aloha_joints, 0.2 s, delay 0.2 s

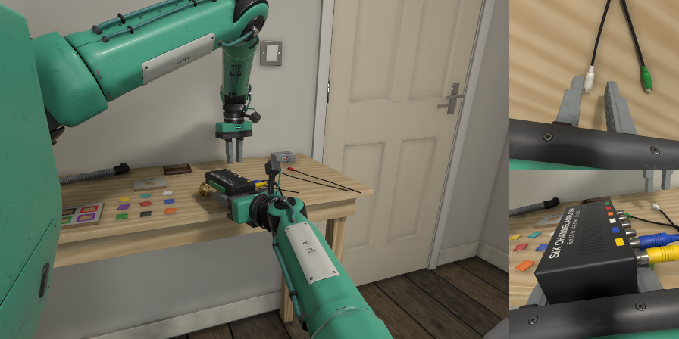R joints 55 -17 -81 66 -52 27 -77, 420 446 47, -26 96 -8, 97 26 -1, 60. L joints 117 17 122 78 51 63 30, 498 702 57, -2 -2 -100, -95 -30 3, 24. Torso joints 518. Camera 246 -203 324, 32 90 -31, 94 -33 0
[2.034, 0.300, 2.126, 1.361, 0.894, 1.092, 0.525, 0.21, 0.960, -0.288, -1.413, 1.146, -0.907, 0.469, -1.336, 0.54, 0.518]

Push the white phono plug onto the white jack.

[2.033, 0.316, 2.137, 1.357, 0.903, 1.055, 0.469, 0.21, 0.958, -0.288, -1.410, 1.147, -0.907, 0.470, -1.340, 0.45, 0.518]
